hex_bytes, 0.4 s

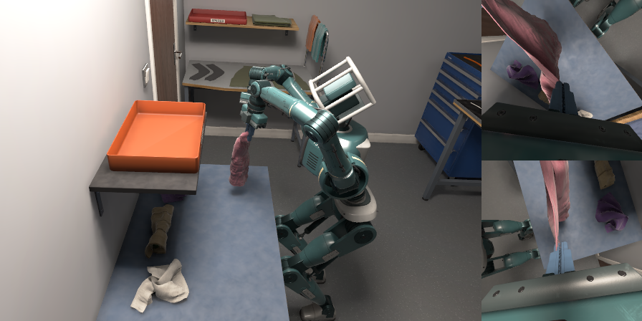R 76 721 1374, -14 90 -42, -99 -12 6, 2. L 69 694 1191, -16 99 1, 54 9 -84, 2. Base. Camera 1028, 3 56 83, 100 -6 0

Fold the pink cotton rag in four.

7C984777A8267367B4FFF8307BA85380180575CFEE800800800
